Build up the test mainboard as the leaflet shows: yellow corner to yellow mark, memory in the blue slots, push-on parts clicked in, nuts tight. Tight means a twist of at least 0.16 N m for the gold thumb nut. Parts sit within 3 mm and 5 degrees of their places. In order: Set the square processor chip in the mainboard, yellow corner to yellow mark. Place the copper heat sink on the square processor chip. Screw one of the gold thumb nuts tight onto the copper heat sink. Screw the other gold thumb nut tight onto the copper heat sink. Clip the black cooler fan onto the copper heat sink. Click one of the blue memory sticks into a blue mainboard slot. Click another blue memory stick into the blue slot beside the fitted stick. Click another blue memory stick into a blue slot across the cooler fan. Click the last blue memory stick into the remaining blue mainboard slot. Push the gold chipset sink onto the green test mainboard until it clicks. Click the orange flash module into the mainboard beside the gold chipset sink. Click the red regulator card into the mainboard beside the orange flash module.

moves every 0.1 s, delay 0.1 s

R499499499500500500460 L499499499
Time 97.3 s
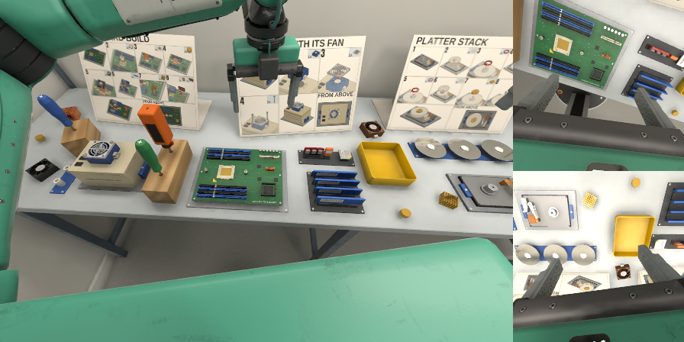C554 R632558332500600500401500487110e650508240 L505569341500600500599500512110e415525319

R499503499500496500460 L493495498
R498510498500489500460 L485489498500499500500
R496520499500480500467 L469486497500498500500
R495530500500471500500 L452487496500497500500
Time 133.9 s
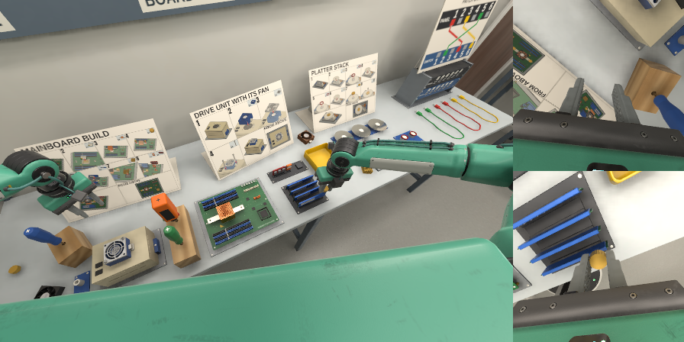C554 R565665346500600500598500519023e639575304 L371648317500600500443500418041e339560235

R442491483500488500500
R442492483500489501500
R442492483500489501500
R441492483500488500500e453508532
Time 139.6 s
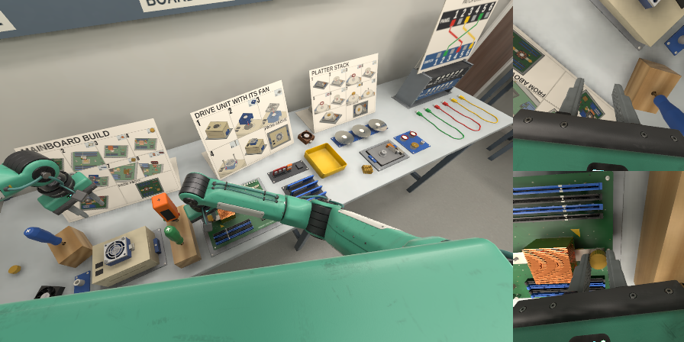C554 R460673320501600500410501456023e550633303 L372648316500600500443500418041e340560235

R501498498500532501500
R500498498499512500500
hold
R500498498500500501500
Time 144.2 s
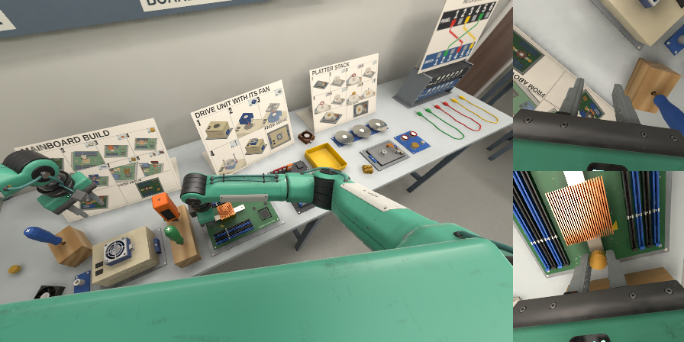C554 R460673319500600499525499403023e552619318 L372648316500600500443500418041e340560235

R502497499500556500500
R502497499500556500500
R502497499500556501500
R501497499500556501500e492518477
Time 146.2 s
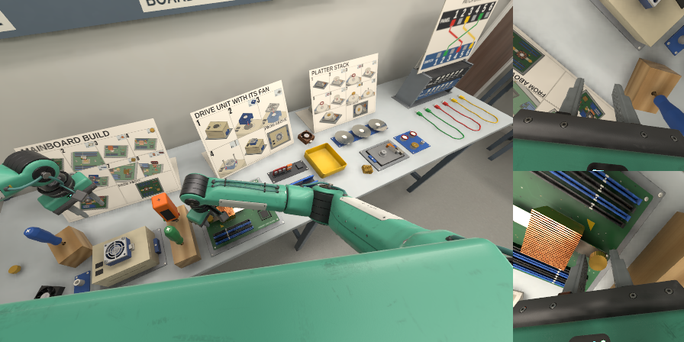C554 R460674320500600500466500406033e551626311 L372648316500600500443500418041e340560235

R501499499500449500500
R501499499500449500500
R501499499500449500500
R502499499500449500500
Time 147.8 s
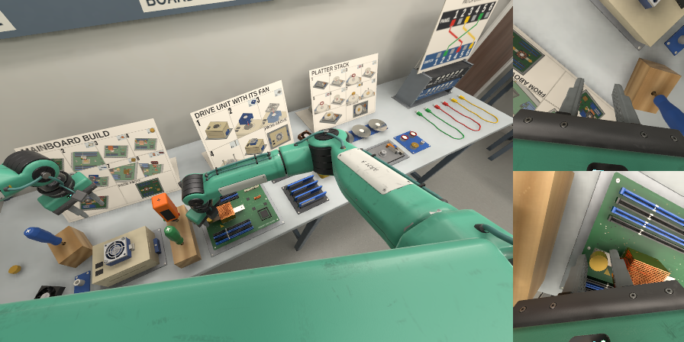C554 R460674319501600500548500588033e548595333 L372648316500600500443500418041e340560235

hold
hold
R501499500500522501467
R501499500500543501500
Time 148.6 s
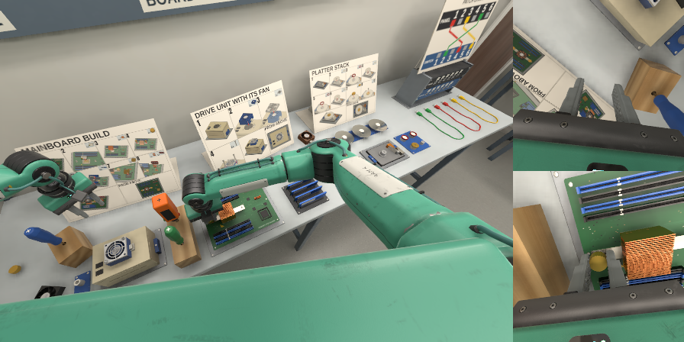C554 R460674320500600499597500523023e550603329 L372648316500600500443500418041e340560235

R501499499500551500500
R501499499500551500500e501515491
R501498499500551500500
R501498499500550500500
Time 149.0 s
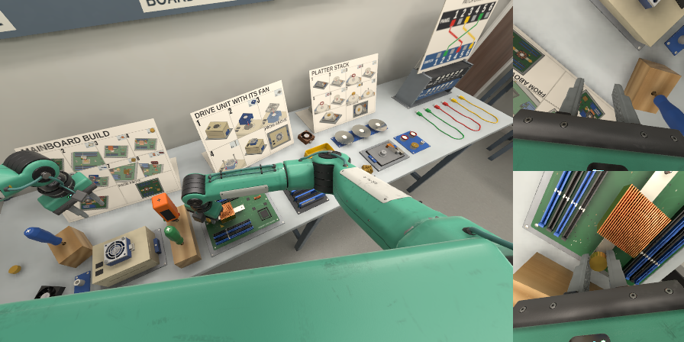C554 R460674320501600499591499458023e551608326 L372648316500600500443500418041e340560235

R501498499500550500500
R501498499500551500500
R501498499500551500500
R501498499500551501500
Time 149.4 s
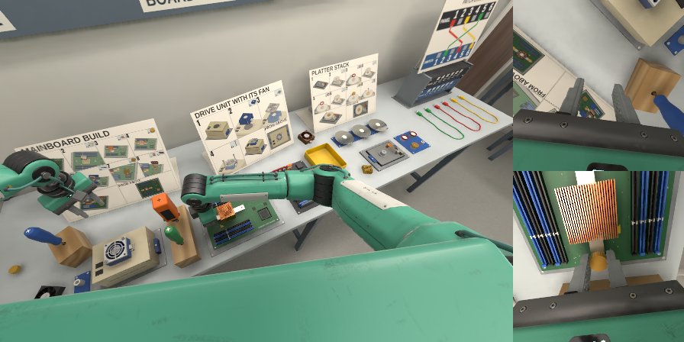C554 R460674319501600499537499407023e552616321 L372648316500600500443500418041e340560235

R500497499500551501500
R500497499500551500500
R500497499500550500500e495516484
R500497500500550501500
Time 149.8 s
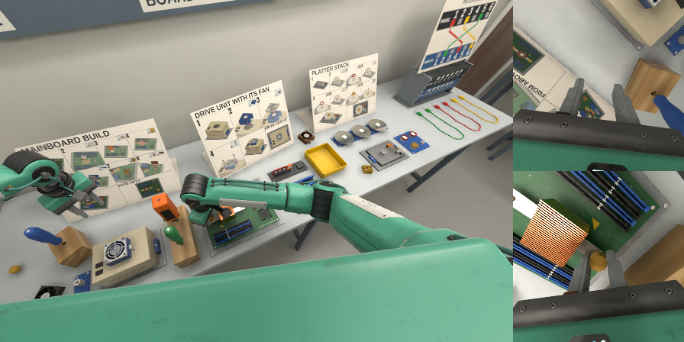C554 R460674319501600499462500408023e552625313 L372648316500600500443500418041e340560235

R500497500500551501500
R500497500500551501500
R500496500500551501500
R500496500500547501500
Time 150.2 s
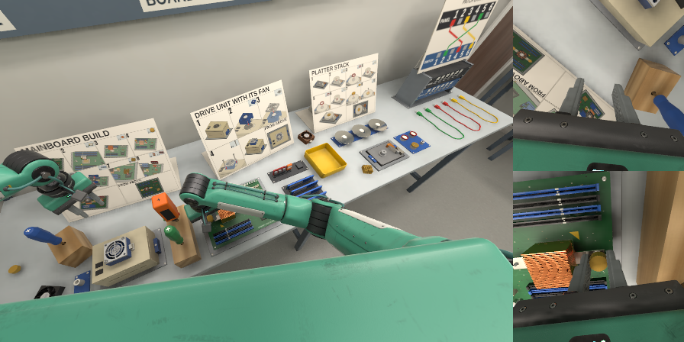C554 R460674320501600499409500459023e550633304 L372648316500600500443500418041e340560235

R500496500500529500500
R500496500501511500500
hold
hold
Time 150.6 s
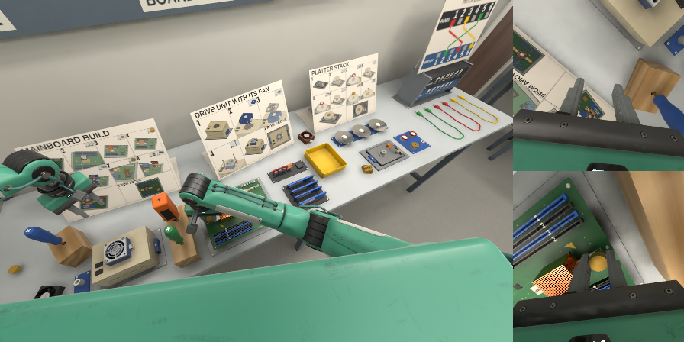C554 R460674319501600499400501495023e547637297 L372648317500600500443500418041e340560235

R500497500
R500498499501495500510
R500499499501478500500e504490515
R501500499500459500500
R502500500500450500500
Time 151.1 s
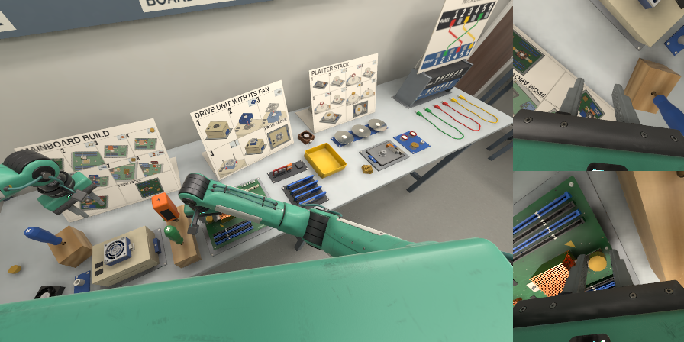C554 R460674320501600500404501473033e549634302 L372648317500600500443500418041e340560235

R502500499500449500500
R501499498500449500500
R501499498500449500500
R501499499500449500500
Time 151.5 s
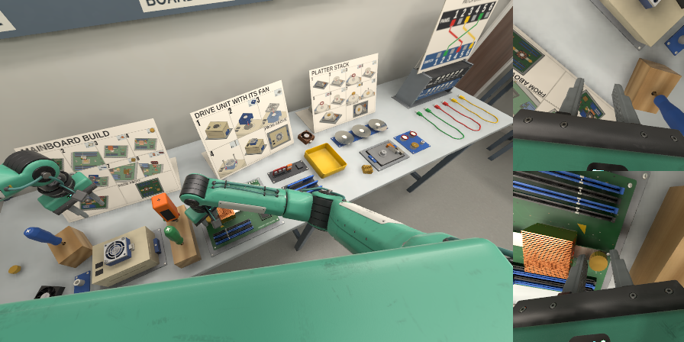C554 R460674319500600500441500419033e551628309 L372648316500600500443500418041e340560235

R501500499500450500500
R501499499500450500500
R502499499500449500500
R502499499500449500500
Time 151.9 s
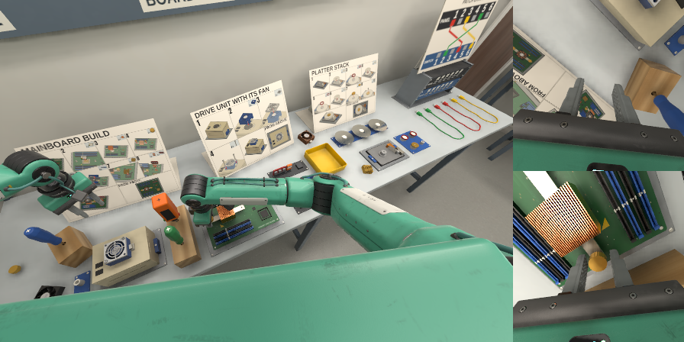C554 R460674319500600500513500401033e552620317 L372648316500600500443500418041e340560235

R501499499500449500500
R501499499500449500500
R501499499500450500500e496478515
R502499499500450500500
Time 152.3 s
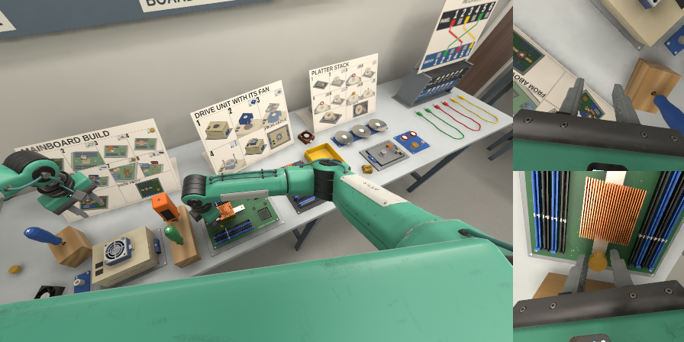C554 R460674319500600500578500438033e552612324 L372648316500600500443500418041e340560235

R502499500500449500500
R501499499500449500500
R501499499500449500500
R501499499500449500500
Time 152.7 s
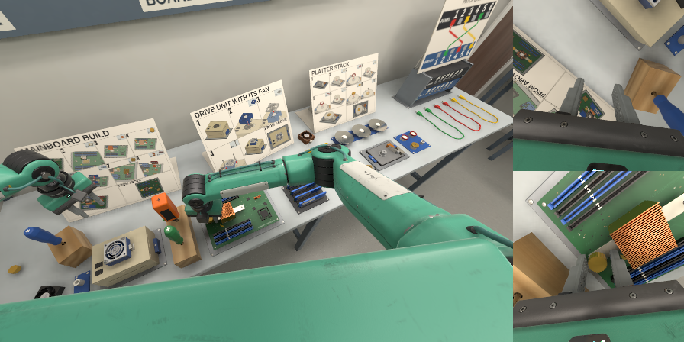C554 R460674319500600499600500509033e550603329 L372648316500600500443500418041e340560235

R501499499500449500500
R501499499500450500500
R501499499500453500500
R501499499500470500500
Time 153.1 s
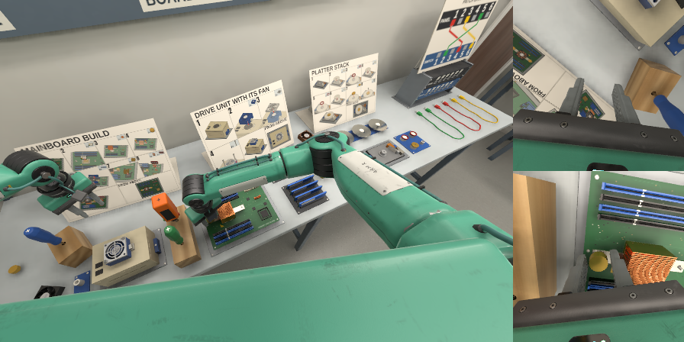C554 R460674319500600500566500575033e548596332 L372648316500600500443500418041e340560235

hold
hold
hold
R501499499500521500467
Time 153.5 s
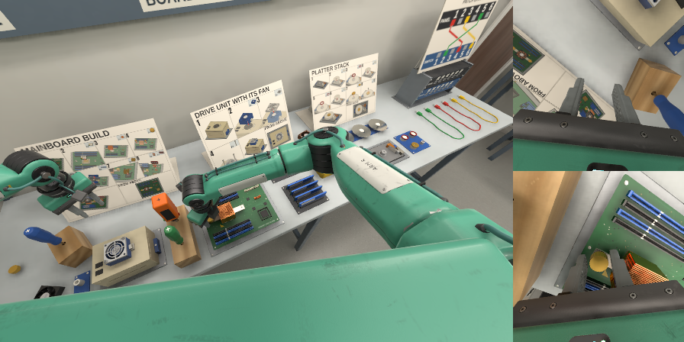C554 R460674319501600500544500590033e547594333 L372648316500600500443500418041e340560235

R501499499500542500500
R502500499500550500500
R501499499500551501500
R501499499500551501500e503515492
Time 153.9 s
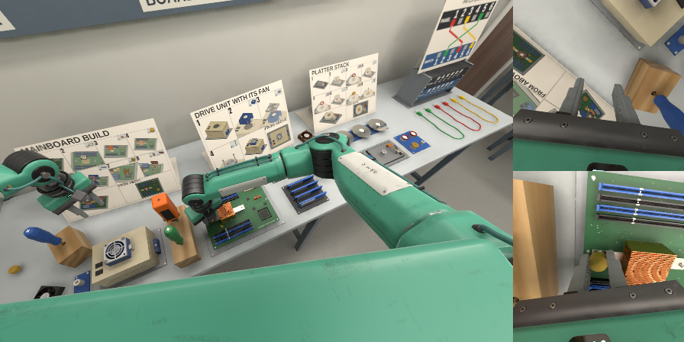C554 R460674319501600499581500558023e549598331 L372648316500600500443500418041e340560235

R501499499500551500500
R501499499500551500500
R501499499500551500500
R501499499500551500500
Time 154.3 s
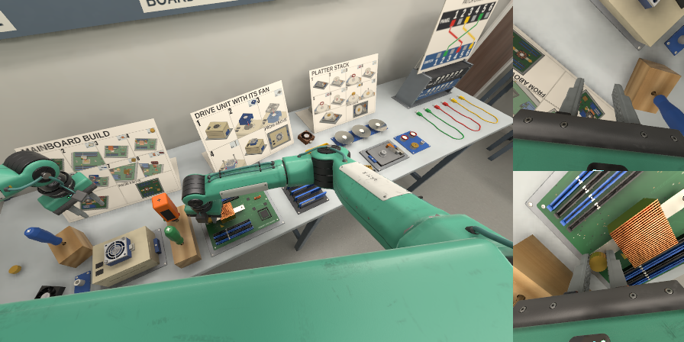C554 R460674319501600499599499486023e551606328 L372648316500600500443500418041e340560235

R501499499500551500500
R501498499500551500500
R501498499500551500500
R501498499500551500500e500517487
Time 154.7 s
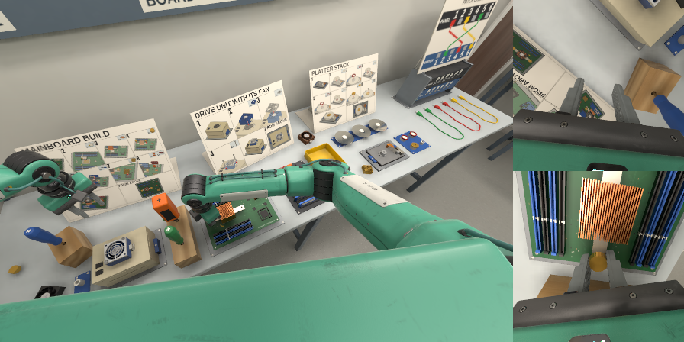C554 R460675319501600499562499421023e552614322 L372648316500600500443500418041e340560235

R501498499500551501500
R501498499501551501500
R501498499500551500500
R501497499500550500500
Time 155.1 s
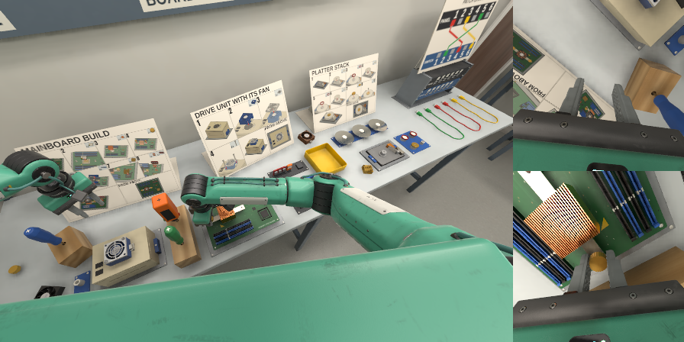C554 R460675319500600499490499400023e552622315 L372648316500600500443500418041e340560235

R501497499500550500500
R501497499500551501500e494516481
R501497499500551501500
R500497499500551501500
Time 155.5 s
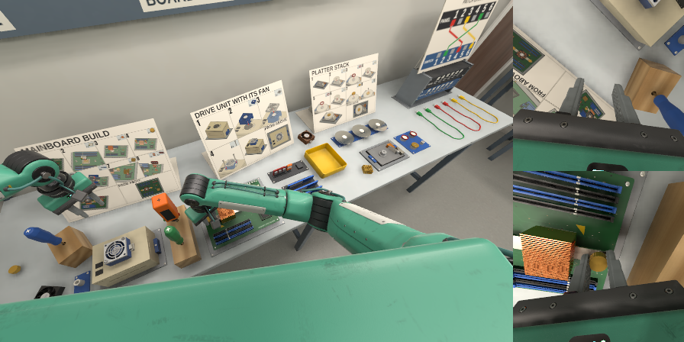C554 R460675319501600499424500435023e551630307 L372648316500600500443500418041e340560235

R500497499500547501500
R500497499500529501500
R500497499500511501500
hold
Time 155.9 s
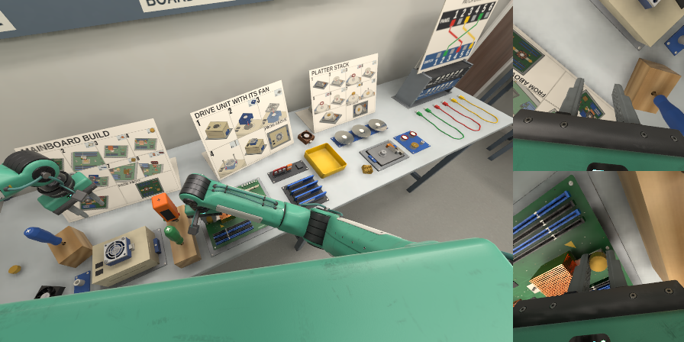C554 R460675320501600500400501492023e548637298 L372648316500600500443500418041e340560235

hold
hold
R500498499500496500510
R500499498500478500500
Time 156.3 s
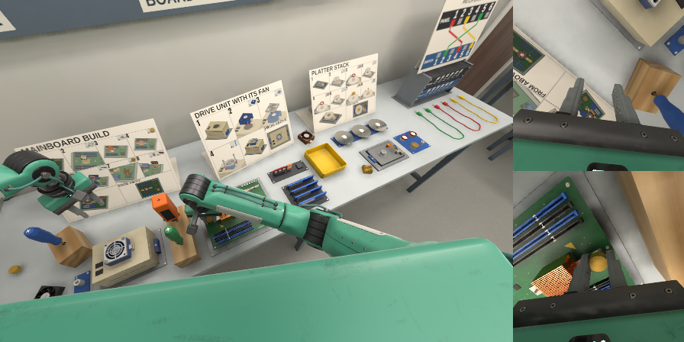C554 R460675319501600500400501493023e548637297 L372648316500600500443500418041e340560235

R501499498500459500500e507485523
R502500499500451500500
R502500500500449500500
R502500499500449500500
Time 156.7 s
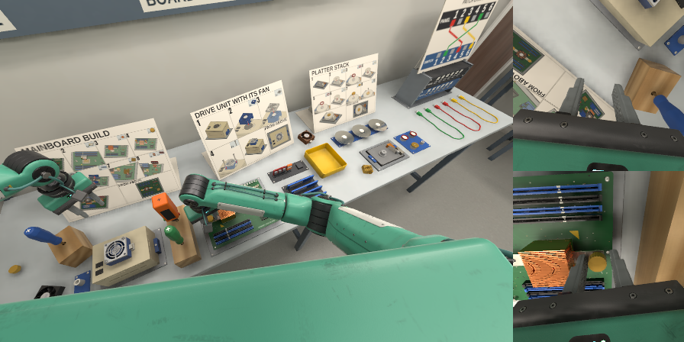C554 R460675319501600500421501439033e550632305 L372648317500600500443500418041e340560235

R502499499500449500500
R502499499500449500500
R501499499499449500500
R501500499499450500500
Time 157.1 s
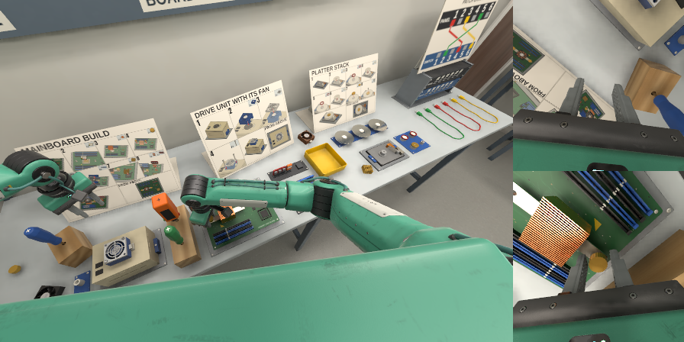C554 R460675319500600500486500401033e552624314 L372648317500600500443500418041e340560235

R501500499500450500500
R501499499500449500500
R501498499500449500500e497477517
R502499499500449500500
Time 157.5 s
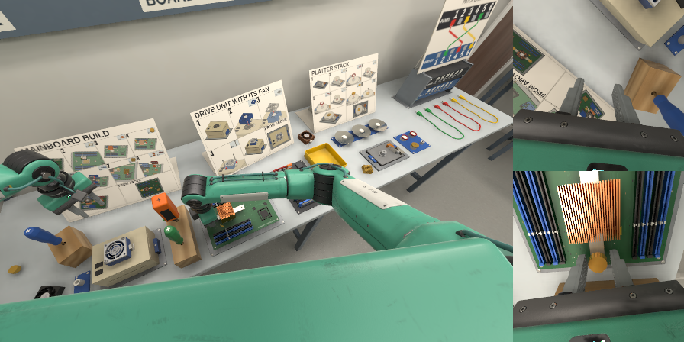C554 R460675319500600499558499419033e552615321 L372648316500600500443500418041e340560235

R502499499500449500500
R501499499500449500500
R501499499500450500500
R501499499500450500500
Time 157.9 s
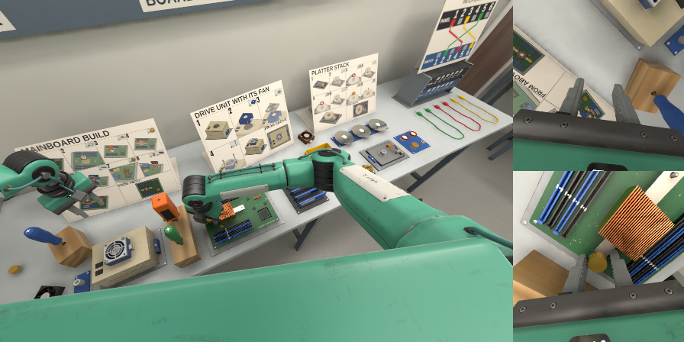C554 R460675319500600500598499481033e551606327 L372648316500600500443500418041e340560235

R501499499500449500500
R501499499500449500500
R501499499500449500500
R501499499500449500500
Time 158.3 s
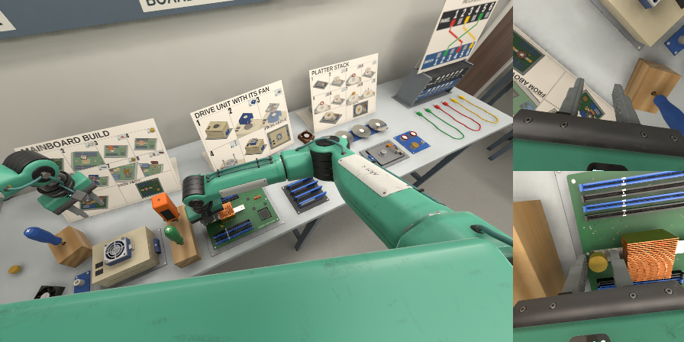C554 R460675319501600500578500562033e548597332 L372648316500600500443500418041e340560235

R502499500500453500500
R502499500500471500500
R501499499500489500500
hold
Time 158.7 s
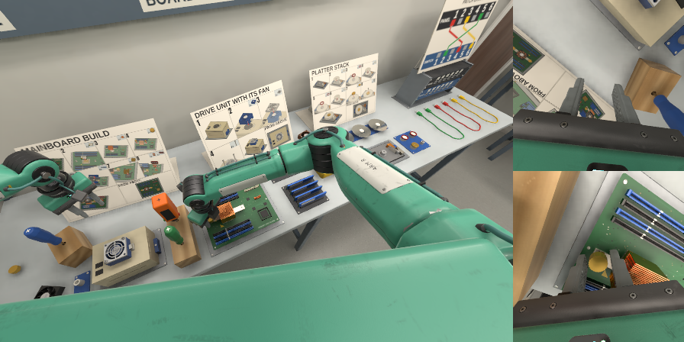C554 R460674319501600500543500590033e547593333 L372648316500600500443500418041e340560235

R501500499
hold
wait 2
R501499499500522500467
R501499499500543501500
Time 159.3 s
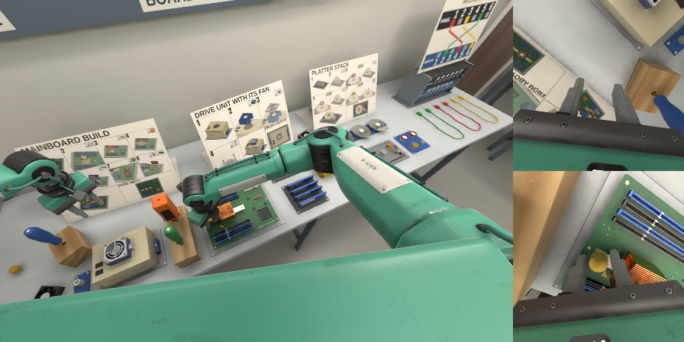C554 R460675319501600500543500590033e547593333 L372648316500600500443500418041e340560235

R501499499500550501500e504514494
R501499499500551500500
R501499499500551500500
R501499499500551500500
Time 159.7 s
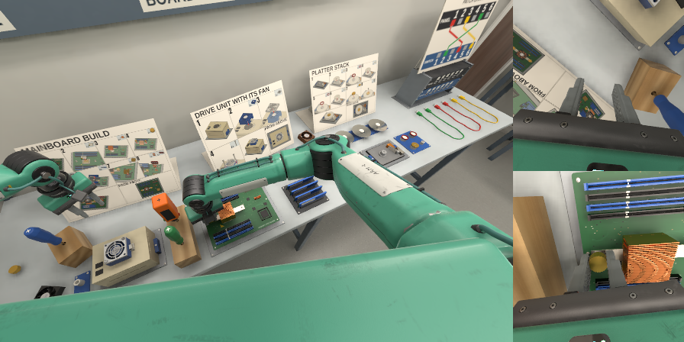C554 R460675319500600500594500533023e550601330 L372648316500600500443500418041e340560235

R501499499500551500500
R501499499500551500500
R501498499500551501500
R502498499500551501500
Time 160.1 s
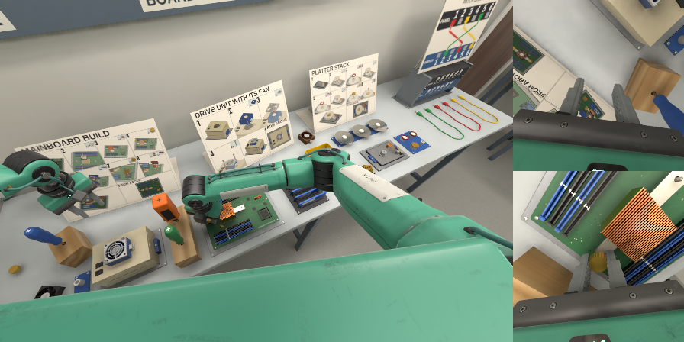C554 R460675319501600500595499468023e551608327 L372648316500600500443500418041e340560235

R502498499500551500500e501516489
R502498499500551500500
R502498499500551501500
R502498499500551501500
